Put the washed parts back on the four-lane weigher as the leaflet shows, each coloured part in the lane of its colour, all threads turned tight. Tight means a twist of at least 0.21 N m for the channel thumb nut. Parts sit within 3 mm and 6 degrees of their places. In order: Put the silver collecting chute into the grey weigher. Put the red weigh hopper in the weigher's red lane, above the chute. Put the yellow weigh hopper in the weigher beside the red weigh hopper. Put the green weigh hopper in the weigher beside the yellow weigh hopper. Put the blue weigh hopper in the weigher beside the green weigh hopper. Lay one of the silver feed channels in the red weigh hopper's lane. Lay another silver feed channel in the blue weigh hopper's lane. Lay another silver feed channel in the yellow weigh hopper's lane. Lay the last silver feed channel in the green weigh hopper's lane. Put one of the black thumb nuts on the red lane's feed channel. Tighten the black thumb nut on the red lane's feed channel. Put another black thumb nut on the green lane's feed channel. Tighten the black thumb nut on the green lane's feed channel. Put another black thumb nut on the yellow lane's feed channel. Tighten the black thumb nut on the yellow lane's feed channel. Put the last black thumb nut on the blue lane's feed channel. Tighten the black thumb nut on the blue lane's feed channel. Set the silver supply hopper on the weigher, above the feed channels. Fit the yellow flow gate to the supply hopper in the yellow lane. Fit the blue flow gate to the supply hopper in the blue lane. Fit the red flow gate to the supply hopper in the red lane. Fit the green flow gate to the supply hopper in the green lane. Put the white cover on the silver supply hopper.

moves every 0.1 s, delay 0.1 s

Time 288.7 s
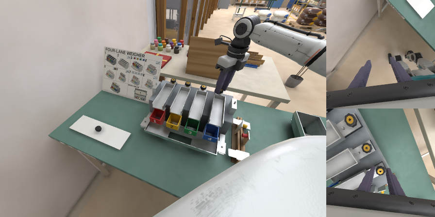C546 R570596370501600500574499567037e611538308 L398570247500600500589500546061e375524179 E473546

R500500500500448500500
R500500500500448500500
R500500500500448499500
R500500500500448499500e501497500
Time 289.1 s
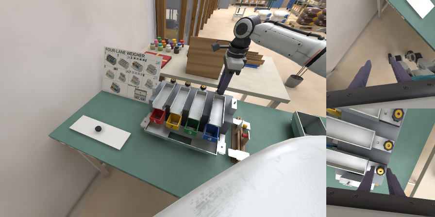C546 R570596370500600501505499600037e611538308 L398570247500600500589500546061e375524179 E473546

R500500500500448500500
R500500500500448501500
R500501500500448500500
R500500500500448500500
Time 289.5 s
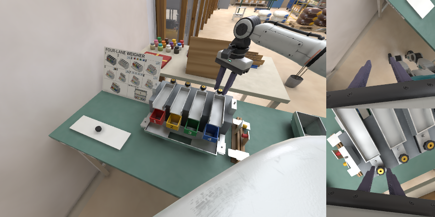C546 R570596370500600500433499574037e611538307 L398571247500600500589500546061e375525179 E473546

R499499500500448500500
R500500500500448500500
R500501500500452500500
R500500500500470500500
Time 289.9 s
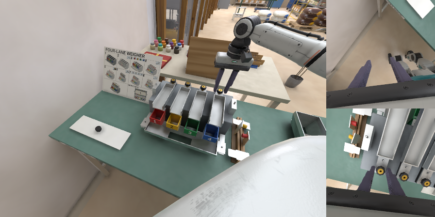C546 R570596370500600500400500506037e611538308 L398571247500600500589500546061e375525179 E473546

R500499500500489500500
hold
hold
R500500500500501500494
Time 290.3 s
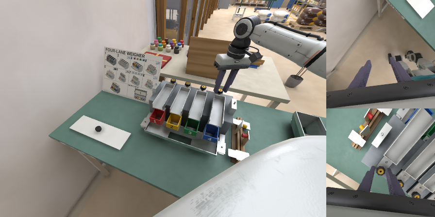C546 R570596370500600500401500488037e611538308 L398571247500600500589500546061e375525179 E473546

hold
hold
hold
R500500500500500500494
